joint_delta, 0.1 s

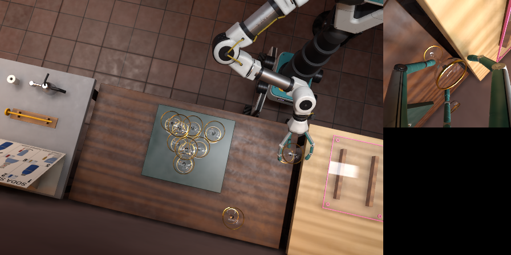R joints 57 41 -104 120 7 -65 85, 539 -30 94, 61 21 -77, 73 24 64, 104, tips 0 -42 200, 58 33 200, -58 33 200. Torso joints 442. Base. Camera 780 -413 1517, -16 -5 -99, -28 96 -1

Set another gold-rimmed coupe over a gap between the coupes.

R500500500500500500500481t500509500i491495501m509495501 B500500500
